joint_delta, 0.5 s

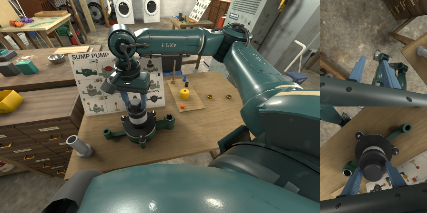R joints 95 38 -86 112 -83 95 -63, 401 -119 180, 0 0 -100, 67 75 0, 54. L joints 126 83 -102 115 -75 110 -129, 339 391 265, 0 0 -100, 29 -96 0, 36. Torso joints 358. Base. Head -31 47. Camera 98 -41 486, 59 -35 -73, -51 -86 0

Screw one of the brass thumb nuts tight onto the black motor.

R524574532511535543444494 L500499500500501501500500 B500500500
